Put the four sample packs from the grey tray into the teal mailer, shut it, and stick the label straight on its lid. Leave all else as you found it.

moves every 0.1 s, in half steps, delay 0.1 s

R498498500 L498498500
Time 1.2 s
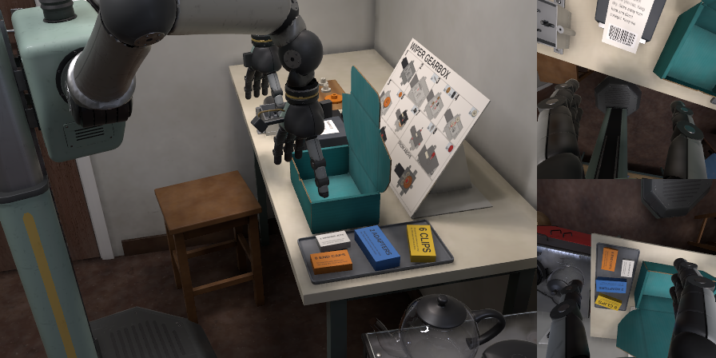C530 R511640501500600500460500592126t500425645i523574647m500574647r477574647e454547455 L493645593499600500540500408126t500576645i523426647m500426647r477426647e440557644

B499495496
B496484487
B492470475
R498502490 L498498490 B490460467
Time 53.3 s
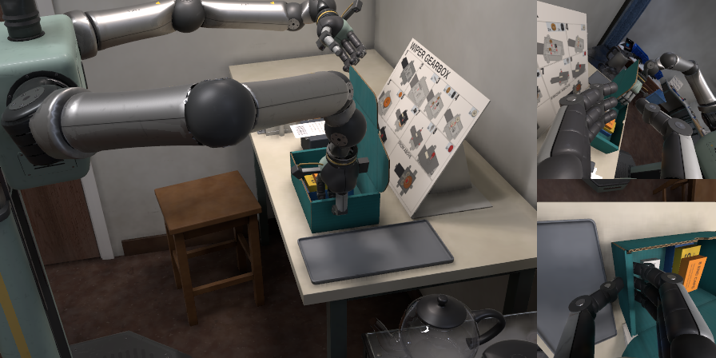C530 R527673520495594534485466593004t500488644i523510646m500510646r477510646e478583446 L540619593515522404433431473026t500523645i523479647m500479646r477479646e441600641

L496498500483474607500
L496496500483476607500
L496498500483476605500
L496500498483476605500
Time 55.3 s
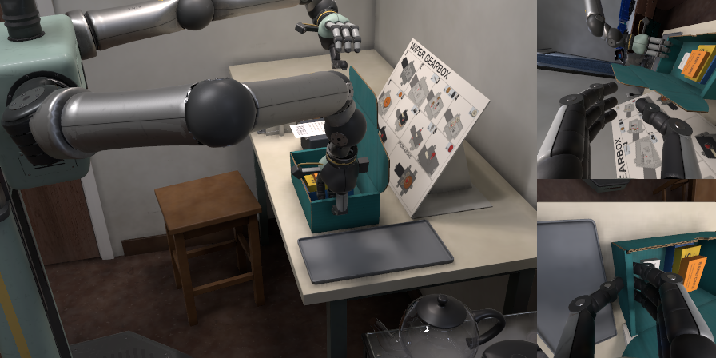C530 R527673520495594533485466593004t500488644i523510646m500510646r477510646e478583446 L540619593515523404473595518026t500523645i523479647m500479646r477479646e449594625

L494498498481476607500e500506502
L494498500481476605500
L494498500483474603500e500502500
L494498498485478594500
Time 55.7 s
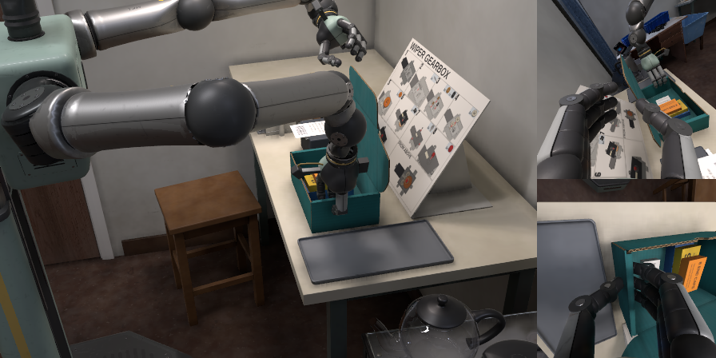C530 R527673520495594533485466593004t500488644i523510646m500510646r477510646e478583446 L540619593515523404411546497026t500523645i523479647m500479646r477479646e449594625

L494498502486482578500e502506496
L494500500491488546500
hold
hold
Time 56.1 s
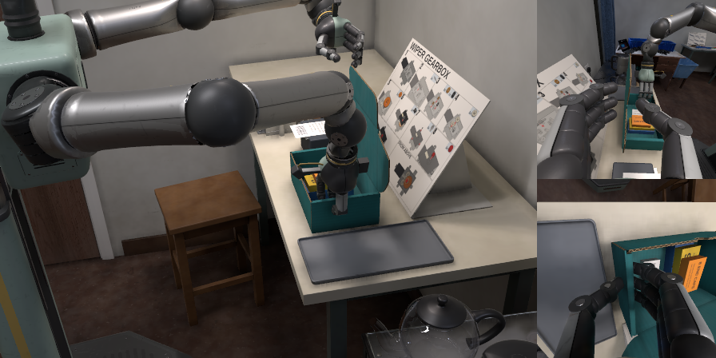C530 R527673520495594534485466593004t500488644i523510646m500510646r477510646e478583446 L540619593516522404401500484026t500523645i523479647m500479646r477479646e449594625

hold
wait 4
L494500486t500499500i500501500
L493504470502502498500t500495499i500502500m500502500r500502500
L495510448502502496500t500499500i500501500m500501500r500499500
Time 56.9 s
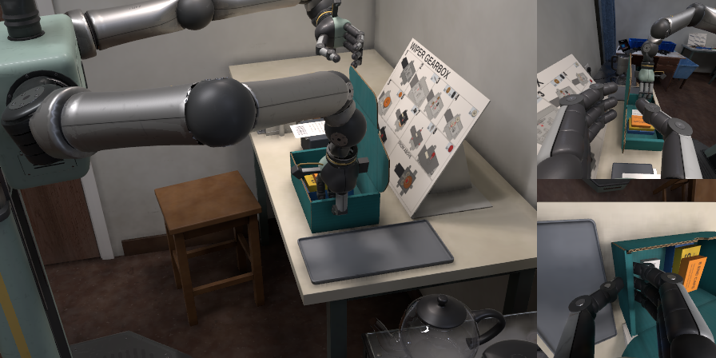C530 R527673520495594533485466593004t500488644i523510646m500510646r477510646e478583446 L540619592516522404401501484026t500523645i523479647m500479646r477479646e449594625

L498512432502502494500t500495499i500502500m500503500r500502500
L500512432t500501500i500501500m500500501r500500501
L502510444i500501500m500499500r500501500
L501510458t500502501i500499500m500499500
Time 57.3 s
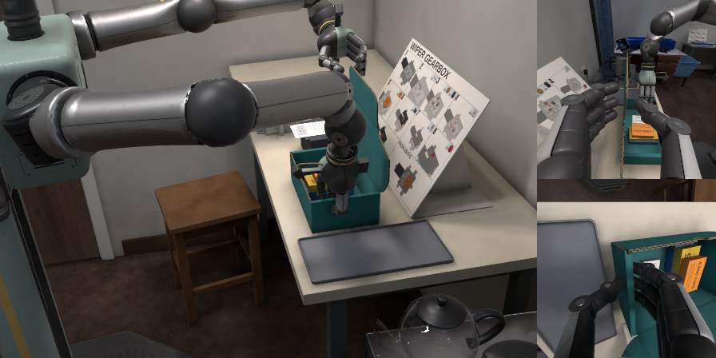C530 R527673520495594534485466593004t500488644i523510646m500510646r477510646e478583446 L540622579515523404401504486021t500519644i523480646m500481647r477480646e451594620

L499506470i500499500
L497502482
hold
hold
